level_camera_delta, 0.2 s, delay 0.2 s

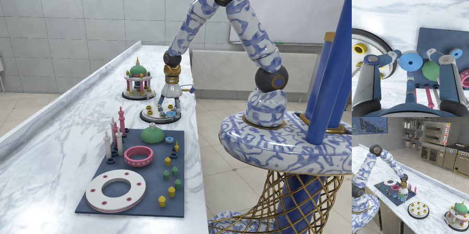R -9 432 982, 0 100 0, -46 0 -89, 45, tips 0 -31 146, 27 15 146, -26 16 146. Base. Camera 509, 1 41 91, 100 -2 0

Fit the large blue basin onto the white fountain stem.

R467463591500500500485t500504499i494497498m506496498
